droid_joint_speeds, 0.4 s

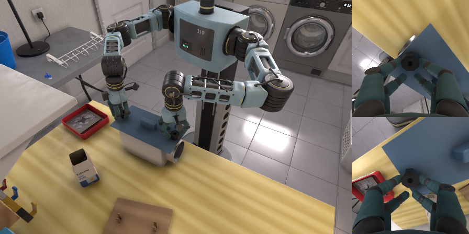R joints 87 9 -83 67 -101 94 160, 552 -14 151, 8 -3 -100, 22 98 -1, 28, tips 19 -22 131, 19 22 131, -19 11 128, -19 -10 128. L joints 84 54 -81 106 92 -94 -160, 459 207 152, -4 -7 -100, 85 -53 0, 29, tips 18 22 131, 19 -23 131, -19 -15 130, -19 15 130. Torso joints 768. Base. Camera 842 609 756, -50 -51 -69, -71 71 -1

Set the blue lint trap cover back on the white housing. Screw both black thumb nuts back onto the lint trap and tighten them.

[0.00, 0.00, 0.00, 0.00, 0.00, 0.00, 0.00, 0.66, 0.000, -0.036, 0.007, 0.003, 0.048, 0.011, 0.000, 0.009, 0.000, 0.000, -0.009, 0.000, 0.00, 0.00, 0.00, 0.00, 0.00, 0.00, 0.00, 0.66, 0.000, 0.026, 0.004, 0.003, -0.027, 0.003, 0.000, -0.006, -0.002, 0.000, 0.006, -0.002, 0.000, 0.000, 0.000, 0.000]
